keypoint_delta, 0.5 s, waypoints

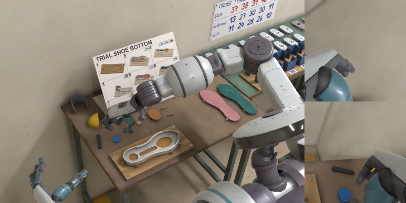R -103 1201 1147, -3 100 1, -97 -3 23, 23, tips 24 29 133, 23 92 143, 8 54 92. L -251 989 770, 26 1 97, 97 0 -26, 119, tips 21 13 152, 30 -130 154, 6 -130 154. Base. Camera 1249, 2 67 74, 100 -3 0

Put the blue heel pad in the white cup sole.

R492524496504500497495500499t500497501i501500492m501500501 L500500500
